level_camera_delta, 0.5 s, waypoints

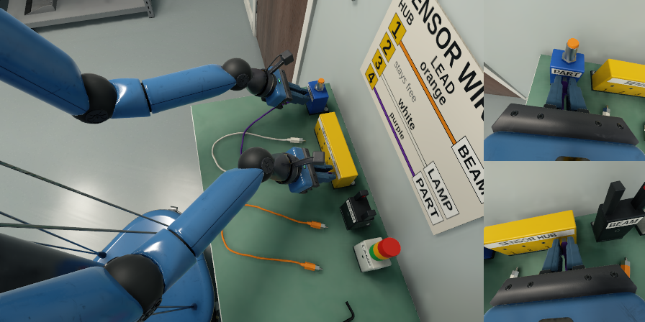R 197 719 298, 80 58 15, 19 0 -98, 14. L 155 720 530, 80 59 14, 17 0 -99, 14. Base. Camera 777, -2 91 42, 100 2 0

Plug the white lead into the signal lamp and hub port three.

R499499500500500500516 L500499499500500500516 B499500500
